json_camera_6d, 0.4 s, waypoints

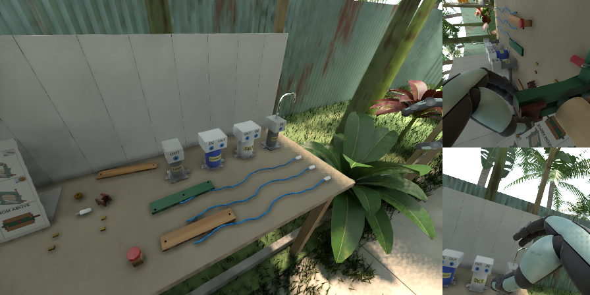R 394 -40 341, -66 25 71, -3 -95 30, 62, tips 13 2 104, 17 77 106, 3 76 105. L -613 249 284, -31 21 93, -90 26 -36, 29, tips 13 -19 104, 18 -60 105, 4 -61 105. Base. Camera 576, 1 -81 -58
{"right": {"position": [0.394, -0.040, 0.341], "rotation": [-0.753, -0.174, -0.635, -0.033, -0.953, 0.300], "gripper": 0.062, "thumb": [0.013, 0.002, 0.104], "index": [0.017, 0.077, 0.106], "middle": [0.003, 0.076, 0.105]}, "left": {"position": [-0.613, 0.249, 0.284], "rotation": [0.314, 0.943, -0.111, -0.898, 0.257, -0.356], "gripper": 0.029, "thumb": [0.013, -0.019, 0.104], "index": [0.018, -0.060, 0.105], "middle": [0.004, -0.061, 0.105]}, "base": [0.000, 0.000, 0.000]}

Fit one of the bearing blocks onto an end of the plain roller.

{"right": {"position": [0.394, -0.040, 0.341], "rotation": [-0.753, -0.174, -0.635, -0.033, -0.953, 0.300], "gripper": 0.062, "thumb": [0.013, 0.002, 0.104], "index": [0.017, 0.077, 0.105], "middle": [0.003, 0.076, 0.105]}, "left": {"position": [-0.612, 0.272, 0.300], "rotation": [0.327, 0.938, -0.111, -0.895, 0.270, -0.356], "gripper": 0.014, "thumb": [0.014, -0.034, 0.101], "index": [0.017, -0.050, 0.103], "middle": [0.004, -0.056, 0.104]}, "base": [0.000, 0.000, 0.000]}
